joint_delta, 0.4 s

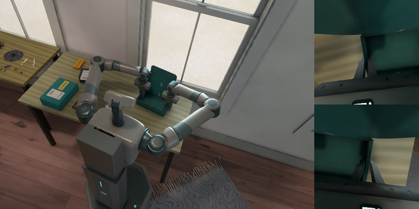R joints 102 34 -107 110 96 -76 76, 573 -139 806, 0 0 -100, -5 -100 0, 28. L joints 95 28 -96 105 92 -86 73, 588 106 815, 1 1 -100, -5 -100 -1, 9. Torso joints 559. Base. Camera -504 -365 2178, 61 18 -77, 41 -91 11

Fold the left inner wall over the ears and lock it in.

R570512552515577461521494 L495501498499496506498495 B500500500
